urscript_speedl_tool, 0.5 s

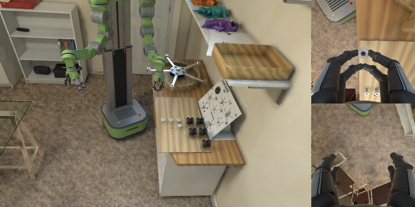R -524 1004 1302, 0 100 0, 88 0 -48, 126, tips 18 -74 147, 18 74 147, -18 74 147, -18 -74 147. L 95 1083 1438, 0 100 0, 100 0 5, 18, tips 19 17 146, 18 -17 146, -18 -6 142, -18 5 142. Base. Camera 1978, 5 65 76, 100 -7 0

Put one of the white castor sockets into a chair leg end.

speedl(in_tool([0.001, 0.000, -0.001, 0.00, 0.00, 0.00]), a=5) # right
rq_move(0) # right
set_thumb([0.000, 0.000, 0.000]) # right
set_index([0.000, 0.000, 0.000]) # right
set_middle([0.000, 0.000, 0.000]) # right
set_ring([0.000, 0.000, 0.000]) # right
speedl(in_tool([0.177, 0.158, -0.046, 0.00, 0.00, -0.13]), a=5) # left
rq_move(248) # left
set_thumb([0.000, 0.000, 0.000]) # left
set_index([0.000, 0.000, 0.000]) # left
set_middle([0.000, 0.000, 0.000]) # left
set_ring([0.000, 0.000, 0.000]) # left
set_base([0.000, 0.000, 0.000])
